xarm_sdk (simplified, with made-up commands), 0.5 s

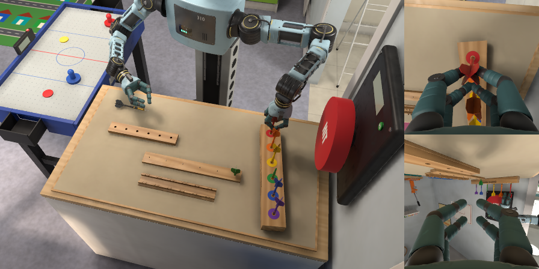R 451 -53 121, 34 92 -18, -94 34 0, 15, tips 18 -16 131, 19 16 131, -19 16 131, -19 -16 131. L 327 469 144, -4 -6 -100, -33 94 -4, 0, tips 20 6 128, 19 -9 129, -19 -4 129, -19 5 129. Base. Camera 1136 592 1142, -51 -28 -81, -48 88 0
right.set_servo_cartesian([451.3, -52.9, 120.9, 179.5, 79.4, -110.5])
right.set_gripper_position(117)
right.move_thumb(18.2, -15.7, 131.3)
right.move_index(18.6, 15.9, 131.3)
right.move_middle(-18.6, 16.4, 131.4)
right.move_ring(-18.6, -16.1, 131.3)
left.set_servo_cartesian([326.7, 469.3, 144.1, -177.7, -3.3, -161.1])
left.set_gripper_position(0)
left.move_thumb(19.6, 6.1, 127.9)
left.move_index(18.6, -8.7, 129.2)
left.move_middle(-18.6, -4.4, 129.4)
left.move_ring(-18.6, 4.5, 129.4)
base.move(0.0, 0.0, 0.0)

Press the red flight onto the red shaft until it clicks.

right.set_servo_cartesian([451.8, -51.9, 120.8, 179.3, 79.3, -110.6])
right.set_gripper_position(118)
right.move_thumb(18.2, -15.8, 131.3)
right.move_index(18.6, 16.0, 131.4)
right.move_middle(-18.6, 16.3, 131.6)
right.move_ring(-18.6, -16.1, 131.5)
left.set_servo_cartesian([321.1, 448.0, 136.8, -178.2, -3.3, -234.8])
left.move_thumb(18.9, -22.2, 107.9)
left.move_index(18.6, 33.5, 91.4)
left.move_middle(-18.6, 36.0, 89.8)
left.move_ring(-18.6, -35.9, 89.8)
base.move(0.1, -0.1, 0.0)
